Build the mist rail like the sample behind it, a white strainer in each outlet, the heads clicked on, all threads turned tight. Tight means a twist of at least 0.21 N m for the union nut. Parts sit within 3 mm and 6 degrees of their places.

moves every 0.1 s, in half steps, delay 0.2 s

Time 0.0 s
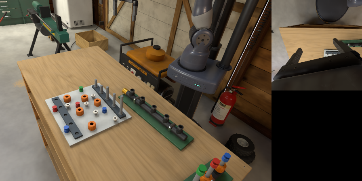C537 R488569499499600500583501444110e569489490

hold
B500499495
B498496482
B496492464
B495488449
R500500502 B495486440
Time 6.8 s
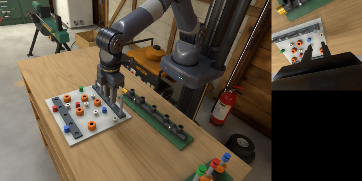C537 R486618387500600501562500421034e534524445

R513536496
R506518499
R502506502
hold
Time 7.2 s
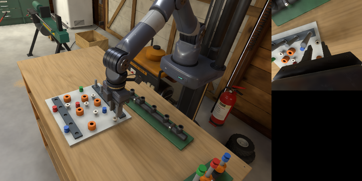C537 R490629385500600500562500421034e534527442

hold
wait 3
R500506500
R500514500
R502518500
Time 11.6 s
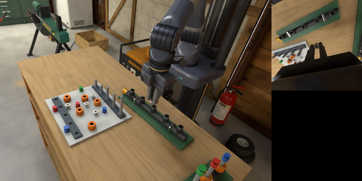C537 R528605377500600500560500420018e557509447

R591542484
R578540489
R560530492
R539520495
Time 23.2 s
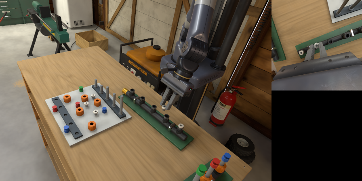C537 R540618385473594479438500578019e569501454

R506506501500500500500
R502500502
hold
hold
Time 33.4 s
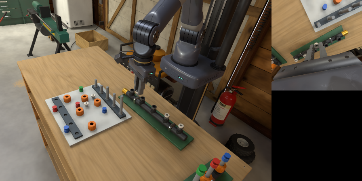C537 R516610396499600500450500586019e553504456

R555544508
R533530507500498500500
R518518504
R508508503
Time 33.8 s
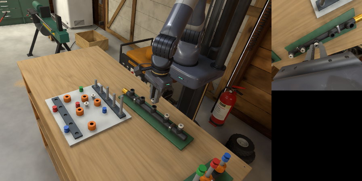C537 R529619397500600500449500586019e557504454

hold
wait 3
R498498502
hold
hold
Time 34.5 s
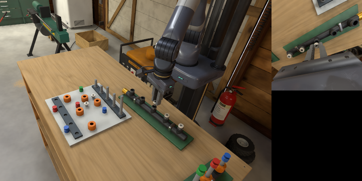C537 R530620397500600500448500586019e557504453

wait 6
R500502502
R497508504
R497514504
R500516502
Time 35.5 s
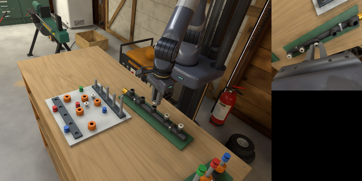C537 R530621397500600500448500586019e557505453

R500516502
R500514502
R500510502
hold
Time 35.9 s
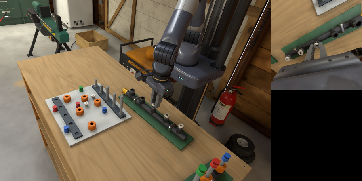C537 R530625397500600500448500586019e556506451

hold
hold
R500500502500500500511
hold
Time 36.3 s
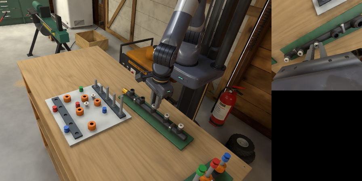C537 R530626397500600500448500586019e555507451

hold
hold
R500494502
R497480504500502500500
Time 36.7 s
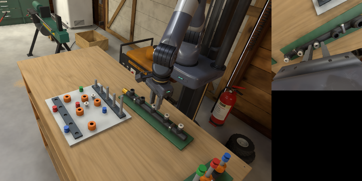C537 R530626397500600500448500586030e555507450

R491462505500506500504
R472448510500510500500
R449442517498514500500
R428444524500520500500
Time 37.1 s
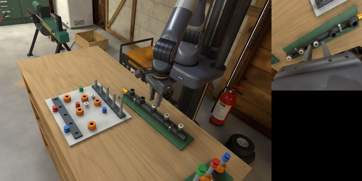C537 R527619398500600500452500588034e556504454

R411448528500522500500
R403456529500522500500
R401464531500522500500
R399476532500522500500
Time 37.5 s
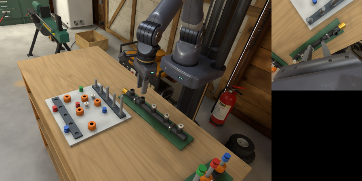C537 R509608404500600500466500594034e550502461

R399486532500520500500
R397496532500520500500
R399508532502522502500
R401528531502522502500
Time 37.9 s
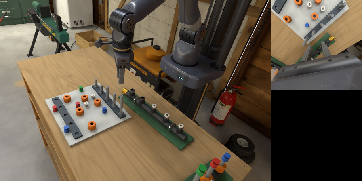C537 R486604410501600500482501598034e540507463

R409546528500522500500
R424568524500522500500
R443580518500520502500
R466578511500518502500
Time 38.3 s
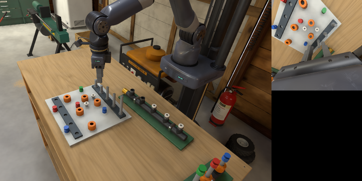C537 R466614416501600500499500600034e526517461

R485564506500514502500
R495544503
R500524502
R502510502
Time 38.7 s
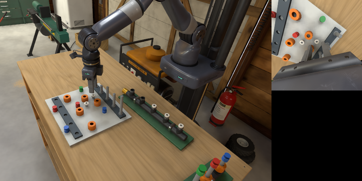C537 R461628418500600500509500600034e520525459

hold
hold
hold
hold
hold
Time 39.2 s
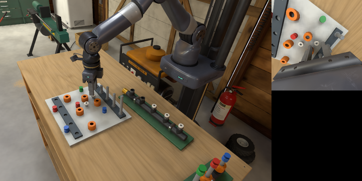C537 R461630418500600500509500600034e519526459

R502498500
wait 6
R500504502
R500512502
R500518502
R502518502
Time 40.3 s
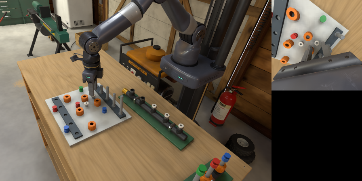C537 R461631418500600500508500600034e519526459

R502516502
R502512502
R502506502
R500502502
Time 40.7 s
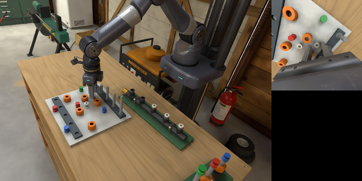C537 R461635418500600500508500600034e518528458

R500500502
hold
R502500500500500500496
hold
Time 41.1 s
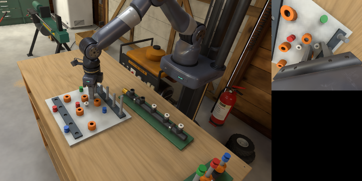C537 R461636418500600500508500600034e518529458

R502498502500500500496
hold
R500498502498500500496
hold
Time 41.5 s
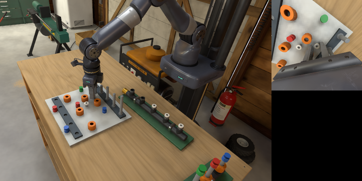C537 R461636418500600500509500600026e518529458

R500498502500500500496
R502498500
R502500500500500500496
hold
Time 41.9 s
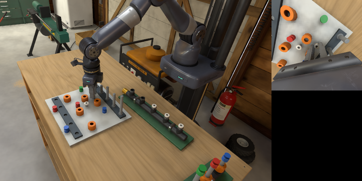C537 R461636418500600500508500600019e518529458

hold
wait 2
R502482502500498502500
R502462502500496502500
R508440499500492500500
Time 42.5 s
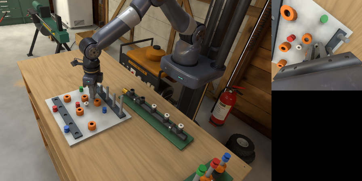C537 R461635418500600500508500600019e518528458

R518428499500486498500
R535420497500482500500
R553422495500482500500
R574436492500480500500
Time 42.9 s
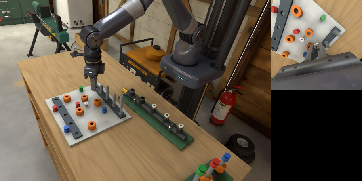C537 R465620417500600500499500600019e524519461

R586456490500480500500
R594474489500480498500
R598490489500482498500
R600504490500482500500
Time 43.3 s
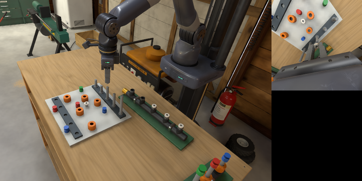C537 R483610415500600500484500599019e537508463

R598514489500480500500
R596524489500480498500
R590530490500482498500
R574534492498486500500
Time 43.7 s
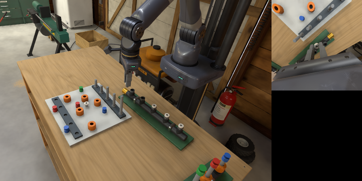C537 R504613412500600500470500595019e548502463

R555532496498490500500
R535522497
R518514499
R506506501500500500500
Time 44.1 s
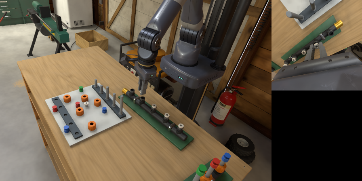C537 R517620410500600500462500593019e552502460

hold
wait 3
R498500502
hold
hold
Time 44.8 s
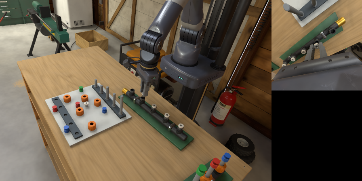C537 R518621410500600500462500593019e552502460

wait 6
R499502504
R499508504
R500514502
R500518502
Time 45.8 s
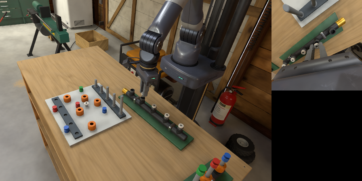C537 R517622410500600500462500593019e551503459

R500516502
R500514502
R500508502
R500504502
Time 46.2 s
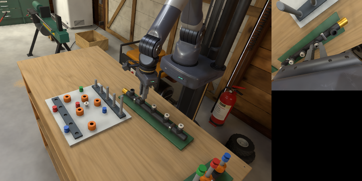C537 R517625410500600500462500593019e550505457

hold
hold
hold
R502498502500500500511
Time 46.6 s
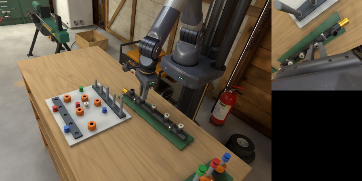C537 R517626410500600500462500593019e550505457

hold
R500500502
hold
R498490502
R498472502500504500500
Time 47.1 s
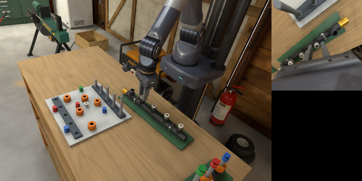C537 R517626410500600500462500593030e549505457

R484460500500514500500
R464454497500522500500
R440456494500528500504
R420464491500534500500
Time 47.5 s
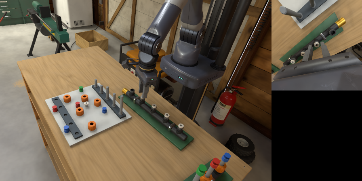C537 R515620410500600500468500595030e550503460

R408476491500538500500
R404486491500538500500
R404496491500536500500
R404506491500536502500
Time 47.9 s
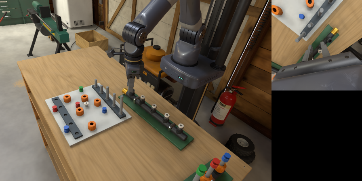C537 R497613408500600500494500600030e542507459

R406514491500536502500
R408520491500536500500
R410532492500536500500
R417542490500536502500
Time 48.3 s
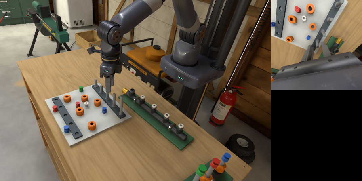C537 R476615406500600500521500598034e529518456

R430548492500532502500
R452548497500526502500
R472540498500516502500
R484526500
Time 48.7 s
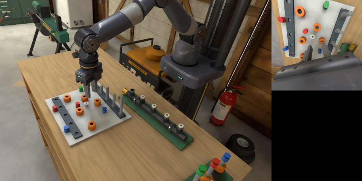C537 R459625404501600500545499589034e519533452

R494514501
hold
hold
hold
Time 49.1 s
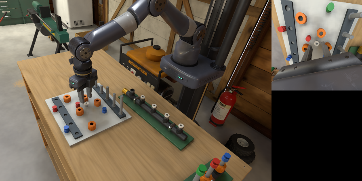C537 R456630403500600500549500587034e517537451

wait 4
R502504500
R502512500
R502518502
R502518502
